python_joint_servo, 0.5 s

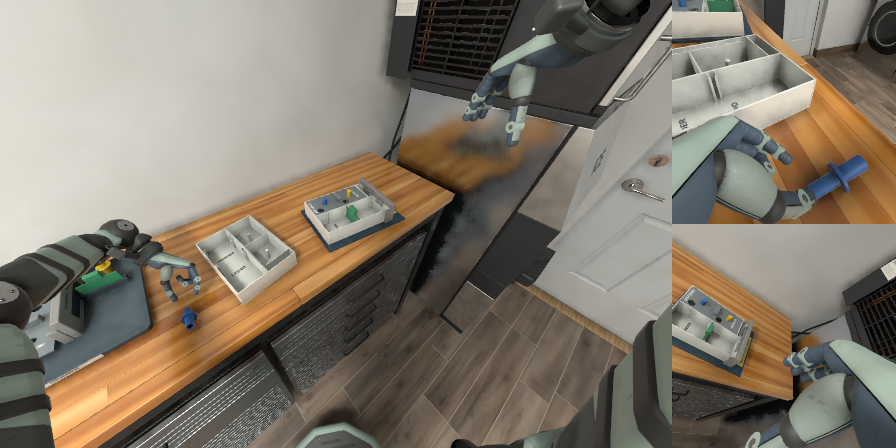R joints 170 -11 -54 76 -78 -46 34, 445 -285 1457, 0 1 -100, 100 0 0, 81, tips 13 -10 103, 18 89 104, 3 90 105, -11 90 102. L joints 110 39 18 55 -21 -91 -43, 473 319 1071, -73 -16 -66, -42 87 26, 18, tips 13 -18 104, 12 -60 105, 6 -37 63, -8 -34 56. Torso joints 840. Base. Head -8 43. Camera 137 -10 1578, 72 -10 -68, -14 -99 0
right.servo_j([2.961, -0.194, -0.948, 1.324, -1.355, -0.805, 0.593])
right.gripper.move(0.081)
right.move_thumb(0.013, -0.010, 0.103)
right.move_index(0.018, 0.089, 0.104)
right.move_middle(0.003, 0.090, 0.105)
right.move_ring(-0.011, 0.090, 0.102)
left.servo_j([1.915, 0.676, 0.318, 0.960, -0.363, -1.587, -0.742])
left.gripper.move(0.018)
left.move_thumb(0.013, -0.018, 0.104)
left.move_index(0.012, -0.060, 0.105)
left.move_middle(0.006, -0.037, 0.063)
left.move_ring(-0.008, -0.034, 0.056)
torso.move(0.840)
base.move(0.000, 0.000, 0.000)
head.move(-0.140, 0.752)

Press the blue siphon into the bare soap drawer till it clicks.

left.servo_j([1.959, 0.695, 0.241, 1.076, -0.396, -1.512, -0.745])
left.move_thumb(0.012, -0.018, 0.104)
left.move_middle(0.006, -0.037, 0.062)
